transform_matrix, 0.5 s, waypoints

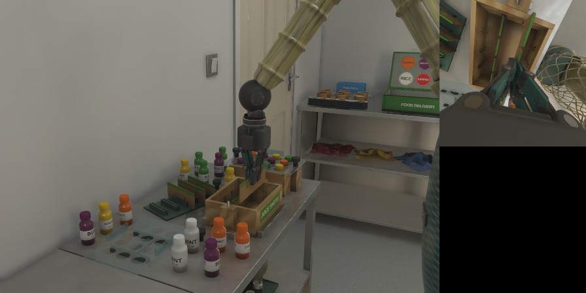R 614 -251 952, 1 0 -100, -99 14 -1, 2. Base. Camera 316 844 1399, 33 -90 -30, -94 -34 -1
matrix: -0.139 -0.990 0.007 0.614 -0.990 0.139 0.005 -0.251 -0.006 -0.007 -1.000 0.952; gripper: 0.002
base: 0.000 0.000 0.000

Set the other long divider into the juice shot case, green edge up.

matrix: -0.137 -0.991 0.005 0.615 -0.991 0.137 0.005 -0.250 -0.006 -0.005 -1.000 0.927; gripper: 0.000
